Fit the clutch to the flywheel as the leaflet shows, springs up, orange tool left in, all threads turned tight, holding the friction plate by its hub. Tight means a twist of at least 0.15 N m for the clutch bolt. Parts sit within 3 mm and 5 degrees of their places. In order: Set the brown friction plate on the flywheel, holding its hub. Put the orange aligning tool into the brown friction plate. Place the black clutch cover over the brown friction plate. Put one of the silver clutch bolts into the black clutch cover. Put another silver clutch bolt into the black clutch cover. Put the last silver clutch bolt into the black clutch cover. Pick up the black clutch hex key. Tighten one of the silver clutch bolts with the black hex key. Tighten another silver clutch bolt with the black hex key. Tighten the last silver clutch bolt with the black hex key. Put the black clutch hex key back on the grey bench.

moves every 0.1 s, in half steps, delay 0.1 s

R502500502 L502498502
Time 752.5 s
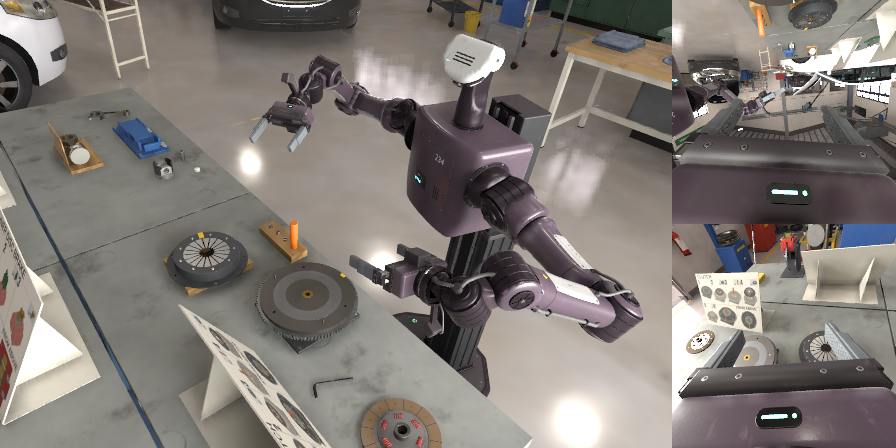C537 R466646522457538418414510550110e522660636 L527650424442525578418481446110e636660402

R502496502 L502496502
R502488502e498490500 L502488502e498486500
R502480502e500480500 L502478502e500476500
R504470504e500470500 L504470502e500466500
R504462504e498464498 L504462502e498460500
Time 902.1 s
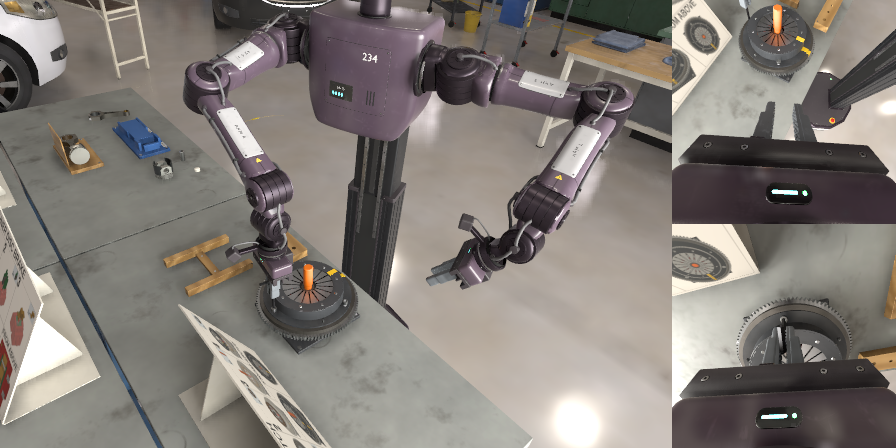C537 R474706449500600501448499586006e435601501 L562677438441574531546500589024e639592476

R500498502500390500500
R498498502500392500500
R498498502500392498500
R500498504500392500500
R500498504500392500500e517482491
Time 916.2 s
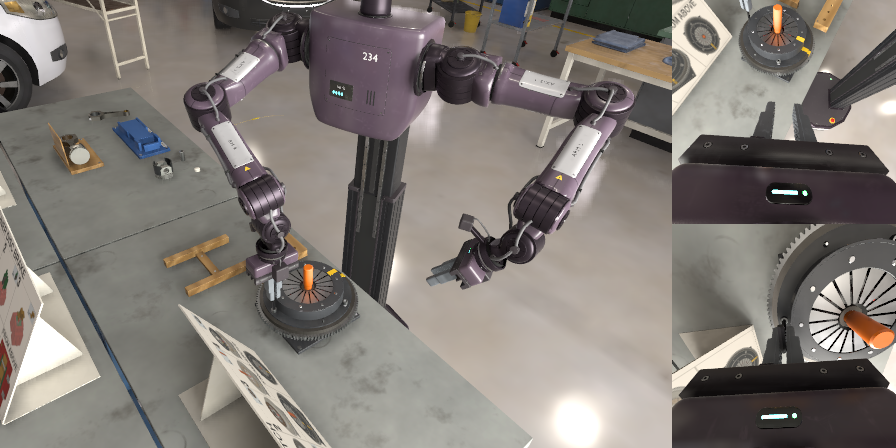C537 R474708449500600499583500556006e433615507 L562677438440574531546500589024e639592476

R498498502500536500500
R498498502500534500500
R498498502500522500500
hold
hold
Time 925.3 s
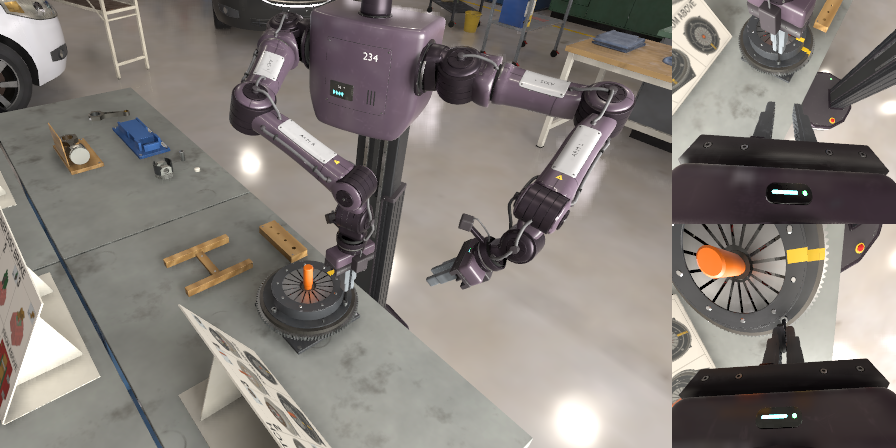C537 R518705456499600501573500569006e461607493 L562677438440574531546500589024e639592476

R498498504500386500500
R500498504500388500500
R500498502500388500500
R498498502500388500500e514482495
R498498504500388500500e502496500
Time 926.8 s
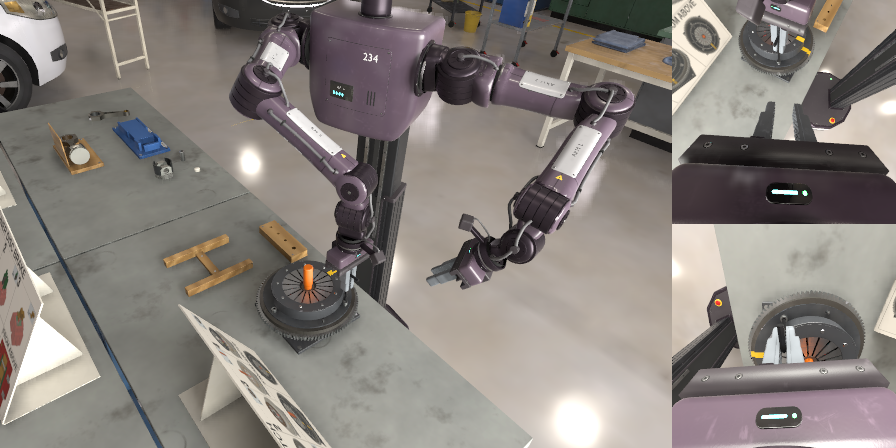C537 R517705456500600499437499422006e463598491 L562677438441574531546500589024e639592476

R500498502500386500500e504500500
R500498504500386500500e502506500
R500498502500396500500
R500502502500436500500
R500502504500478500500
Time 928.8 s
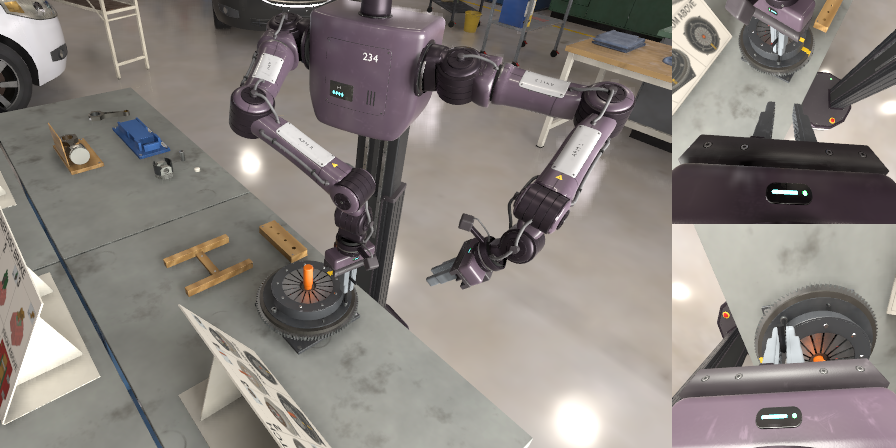C537 R517707456500600500411499455006e460610493 L562677438441574531546500589024e639592476

R498500504498612500500e502514504
R498500502500614498500e504504500
R500500502500614500500e508504501
R500500504500614502500e510500499
R500500504498614500500e506494497
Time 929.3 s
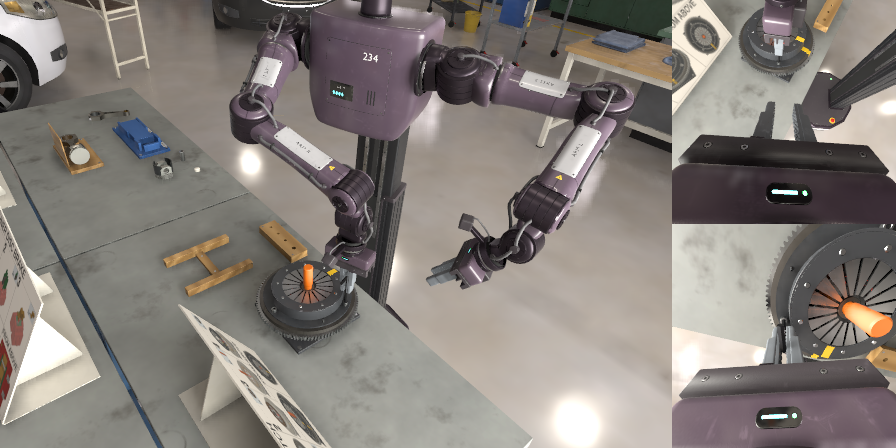C537 R517707456500600500413500549006e460614495 L562677438441574531546500589024e639592476

R498498504500612500500e508496497
R498498502500614500500e508502499
R498498502500614500500e510498497
R498498504500614500500e506500499
R498498504500614500500e506504501
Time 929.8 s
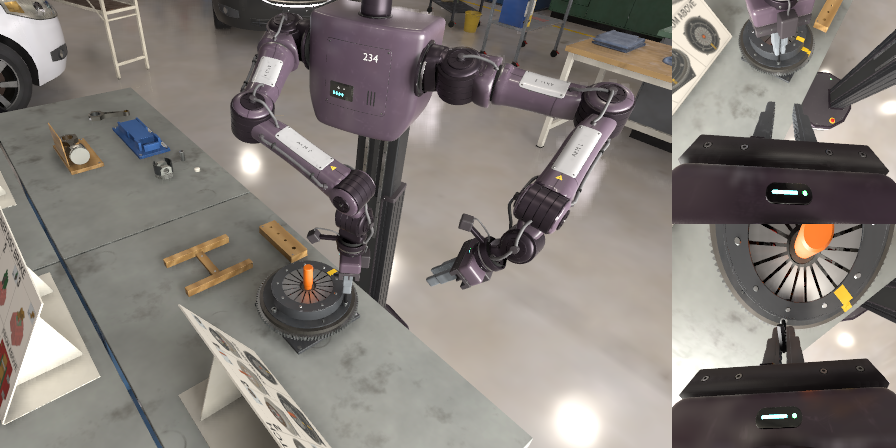C537 R518707456499600500504500600006e460614494 L562677438441574531546500589024e639592476

R498498504500614500500e506500499
R498498504500614500500e504496498
R500498504500614500500e506502499
R500498504500612500500e508502499
R500498504500604500500e506504501
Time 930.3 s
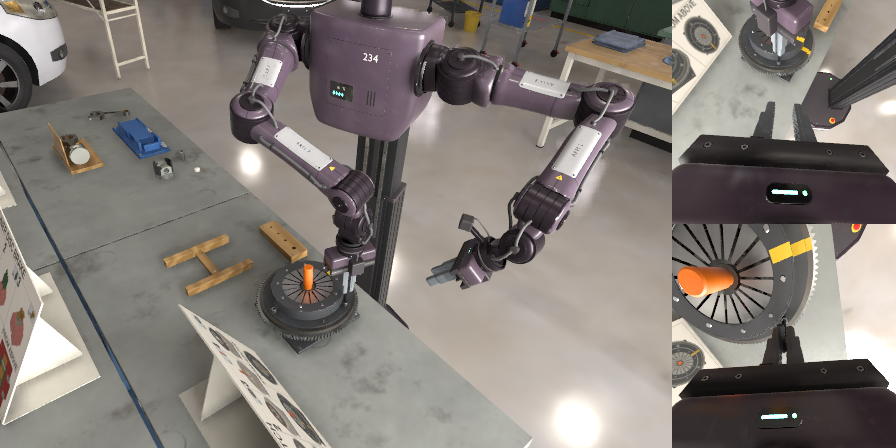C537 R517707456500600500595500531006e460614495 L562677438441574531546500589024e639592476

R500492504500556500500
R500486504500498500500
R500488504500442500500
R500496502500404500500
R500498502500390500500e513466489
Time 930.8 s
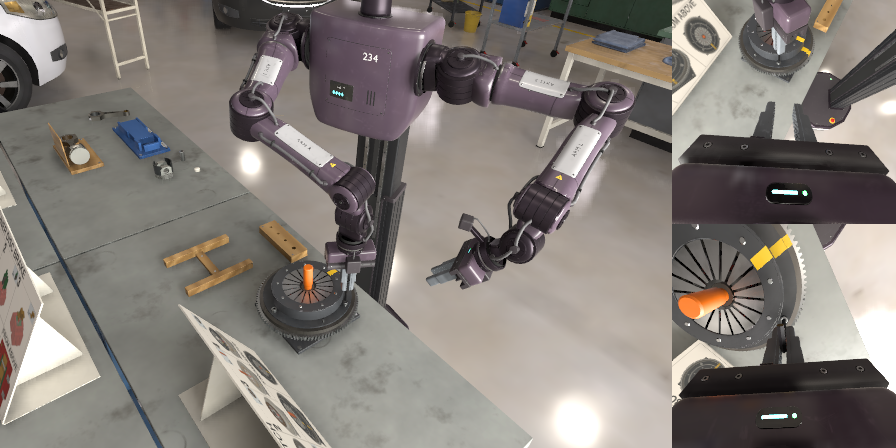C537 R518705456500600500596500527006e460613494 L562677438441574531546500589024e639592476

R498498502500388500500
R498498504500386500500
R500498504500386500500
R500498504500388500500
R498498504500388500500
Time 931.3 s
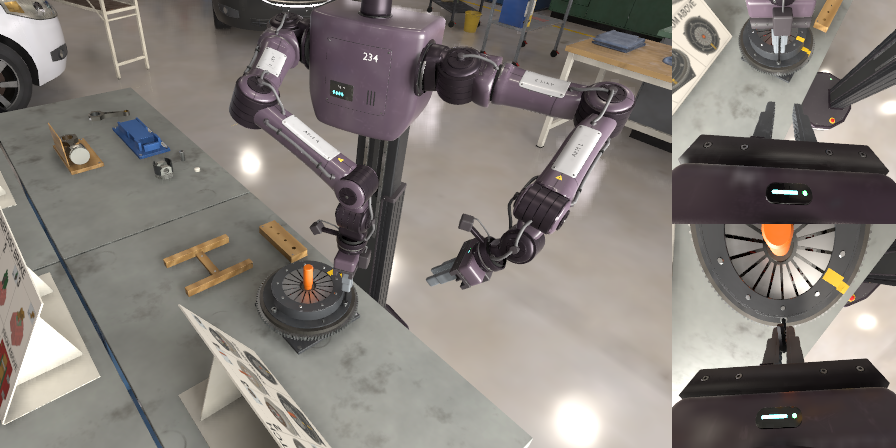C537 R518705456499600500521500598006e462604492 L562677438441574531546500589024e639592476

R498498504500388500500
R500498502500388500500e508490499
R500496502500386500500e506500499
R498498504500386500500e502500500
R498498504500388500500e502502500
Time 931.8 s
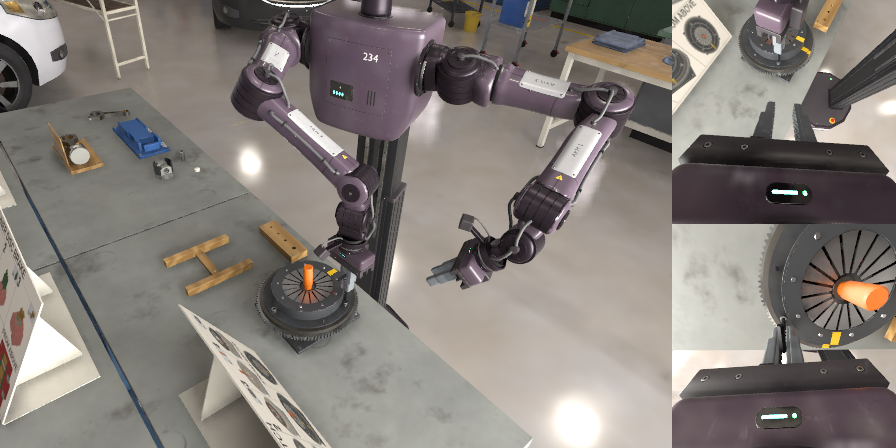C537 R517705456499600500423499564006e464598491 L562677438441574531546500589024e639592476

R498500504500388500500e502500500
R500498502500386500500e504498500
R500498502500386500500e500502502
R500498504500388500500e502502500
R498498504500388500500e498502502
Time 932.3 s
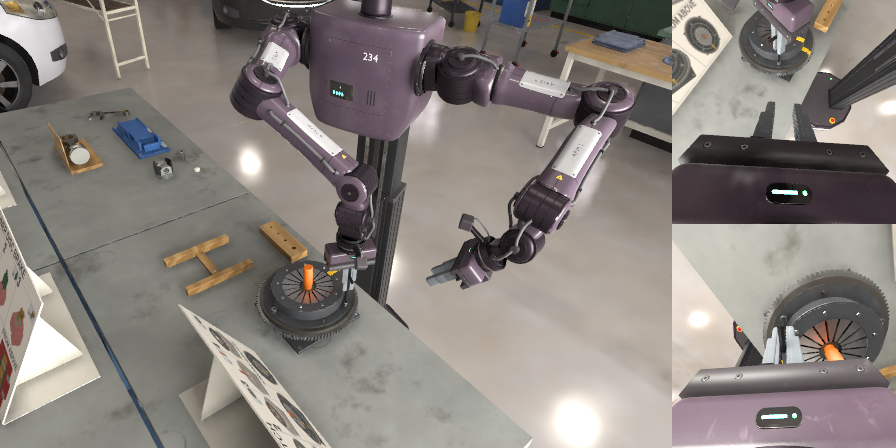C537 R517705456500600499408499461006e463598491 L562677438441574531546500589024e639592476

R498498502500386500500e506498499
R498500502500388500500e504498500
R500498502500388500500e504500500
R500498504500388500500e506500499
R500498502500386500500e508498499
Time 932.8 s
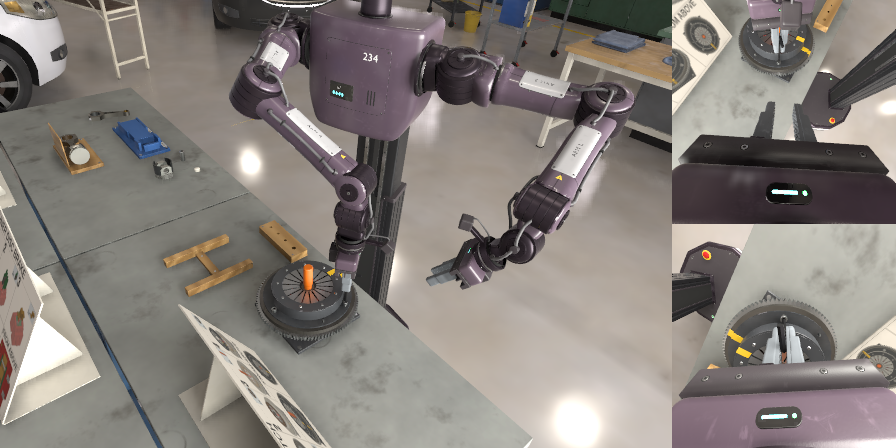C537 R517705456500600499480500402006e463597491 L562677438441574531546500589024e639592476

R500498502500394500500
R498500502500436500500
R500502504500478500500
R498506504e502514500
R498506504e502514500
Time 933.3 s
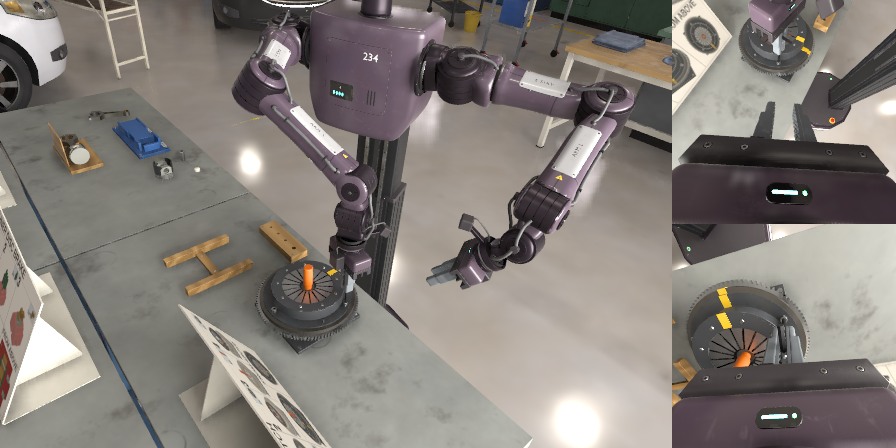C537 R517706456500600500551500414006e465595490 L562677438440574531546500589024e639592476

R498504502
hold
hold
hold
R500498504500548500500
R500498504500596500500
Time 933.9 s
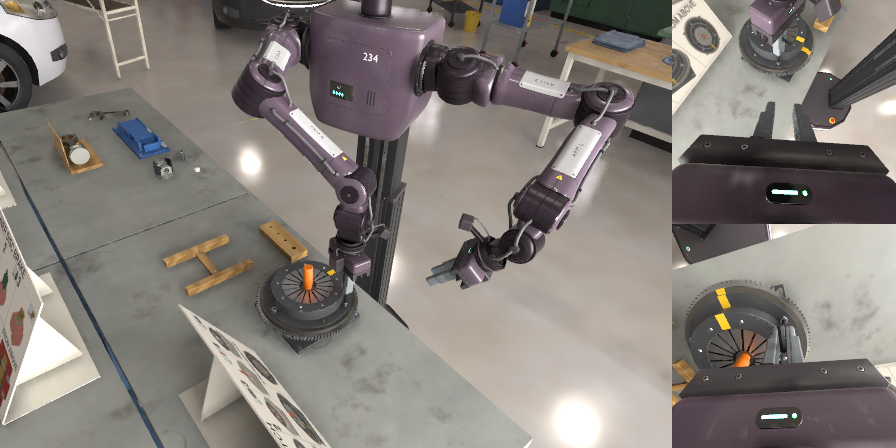C537 R517707456500600500551500414006e465596490 L562677438441574531546500589024e639592476

R500498504500610498500
R498498504498610498500
R500498504498610500500
R500498502500610500500
R500500502500610498500
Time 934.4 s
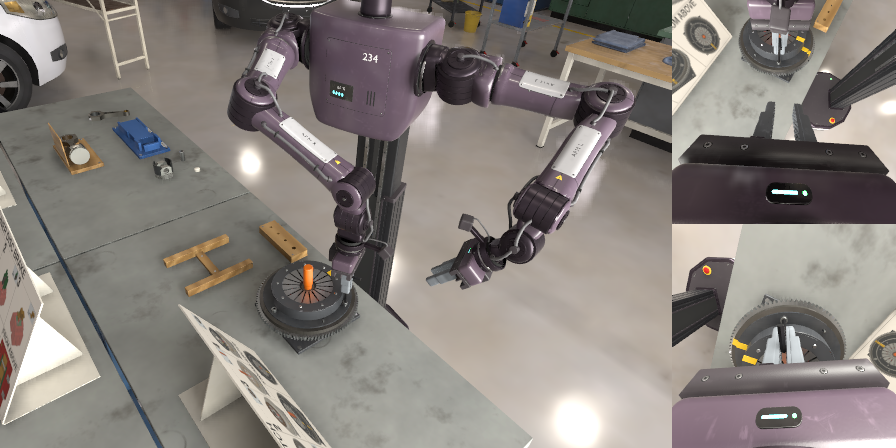C537 R517707456500600499455499411006e461606492 L562677438441574531546500589024e639592476

R500500502498610498500
R500500502498610500500
R500500502500612500500e506516504
R500500502500612500500e506500501
R500500504500610500500e506504501
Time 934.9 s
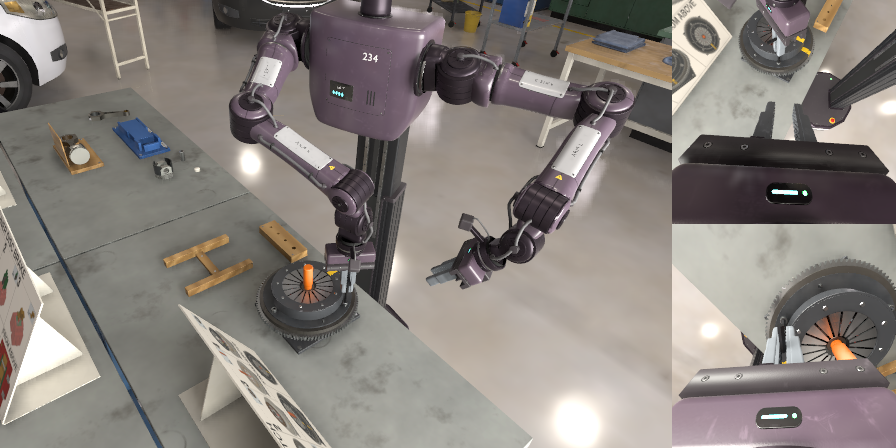C537 R517707456500600499400500497006e459614495 L562677438441574531546500589024e639592476

R500500504498610500500e506500499
R498500502498610500500e506498499
R498500502500610500500e508500499
R498498502500610500500e508496497
R500498502500610500500e508502499
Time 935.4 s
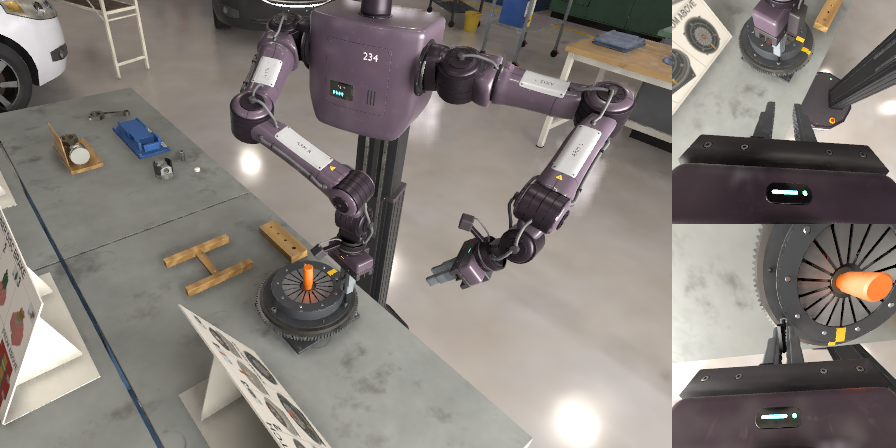C537 R517707456499600500449500586006e460614495 L562677438441574531546500589024e639592476

R500498502500612500500e506502501
R498498504500612500500e508496497
R498498504498602500500
R500492504e502502500
R498486504500496500500e504486494
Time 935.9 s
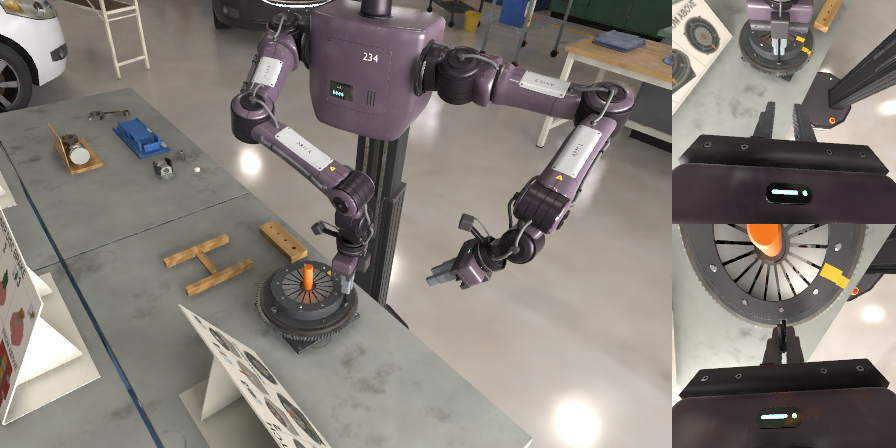C537 R517707456499600500549500587006e460615495 L562677438440574531546500589024e639592476

R500488504502444500500
R500496504500408500500
R500498502500394500500
R500498502500392500500
R498498502500392500500
